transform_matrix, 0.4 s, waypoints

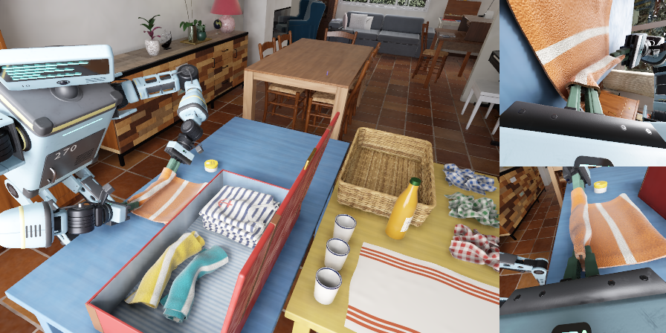R 459 -84 28, -1 91 -40, 99 5 10, 9. L 460 111 41, -2 -80 -60, -38 -55 75, 10. Base. Camera 1163 -676 740, -35 77 -54, 90 43 4
right matrix: -0.108 0.994 -0.008 0.459 0.401 0.050 0.915 -0.084 0.910 0.095 -0.404 0.028; gripper: 0.009
left matrix: 0.926 -0.377 -0.016 0.460 -0.237 -0.548 -0.802 0.111 0.294 0.747 -0.597 0.041; gripper: 0.010
base: 0.000 0.000 0.000

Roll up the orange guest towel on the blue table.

right matrix: -0.107 0.994 -0.008 0.459 0.403 0.051 0.914 -0.084 0.909 0.095 -0.406 0.028; gripper: 0.004
left matrix: 0.926 -0.376 -0.017 0.461 -0.237 -0.549 -0.802 0.146 0.293 0.747 -0.597 0.070; gripper: 0.013
